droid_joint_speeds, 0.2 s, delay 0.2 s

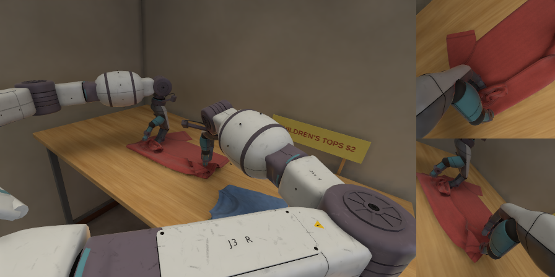R joints 125 51 -88 108 70 -61 37, 792 -141 867, -2 1 -100, 90 43 -1, 20, tips 21 38 153, 30 78 155, 5 78 154. L joints 121 29 -81 69 88 -104 34, 811 155 843, -73 10 -68, -67 4 74, 45, tips 21 -25 153, 29 -91 154, 6 -90 153. Torso joints 275. Base. Camera 126 -459 1321, 81 38 -44, 47 -88 9

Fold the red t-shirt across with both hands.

[0.04, 0.04, -0.05, -0.01, 0.29, 0.17, -0.63, 0.83, 0.000, 0.000, 0.000, 0.000, 0.000, 0.000, 0.000, 0.000, 0.000, 0.03, 0.03, 0.02, 0.07, -0.02, 0.02, 0.03, 0.56, 0.000, 0.000, 0.000, 0.000, 0.000, 0.000, -0.005, -0.001, 0.002, -0.009, 0.000, 0.000, 0.00]
